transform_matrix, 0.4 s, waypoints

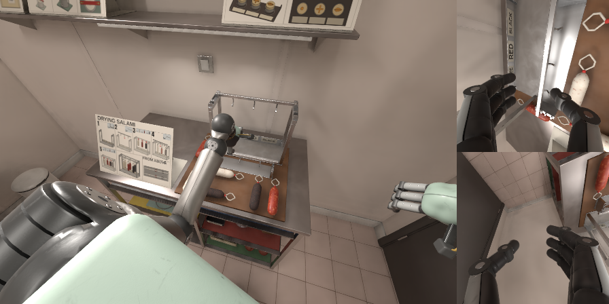R 525 -234 1197, 49 -1 -87, 1 100 -1, 45, tips 0 -32 145, 23 31 146, 0 31 147, -23 31 146. L 626 334 1048, 55 13 -82, -79 -25 -56, 58, tips 0 39 145, 23 -37 147, 0 -37 147, -23 -36 147. Base. Camera 123 43 1588, 58 37 -72, 54 -84 0
right matrix: -0.871 0.008 0.492 0.525 0.004 1.000 -0.009 -0.234 -0.492 -0.006 -0.871 1.197; gripper: 0.045; thumb: 0.000 -0.032 0.145; index: 0.023 0.031 0.146; middle: 0.000 0.031 0.147; ring: -0.023 0.031 0.146
left matrix: 0.280 -0.786 0.551 0.626 -0.959 -0.253 0.127 0.334 0.039 -0.564 -0.825 1.048; gripper: 0.058; thumb: 0.000 0.039 0.145; index: 0.023 -0.037 0.147; middle: 0.000 -0.037 0.147; ring: -0.023 -0.036 0.147
base: 0.000 0.000 0.000

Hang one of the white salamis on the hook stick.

right matrix: -0.871 0.008 0.491 0.526 0.004 1.000 -0.010 -0.234 -0.491 -0.007 -0.871 1.197; gripper: 0.046; thumb: 0.000 -0.032 0.144; middle: 0.000 0.031 0.146
left matrix: 0.283 -0.900 0.332 0.551 -0.958 -0.278 0.063 0.340 0.035 -0.336 -0.941 0.946; thumb: 0.000 0.040 0.145
